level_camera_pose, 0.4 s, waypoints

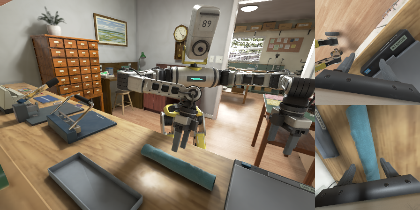R 97 334 467, -21 93 -29, 54 36 76, 72. L 453 292 443, 0 100 0, -9 0 -100, 72. Base. Camera 1224, 1 34 94, 100 -4 0
R524584367479593471554536576072 L613573361500600500491500400072 B500500500

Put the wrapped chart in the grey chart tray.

R524586366479593471554536576072 B500500499
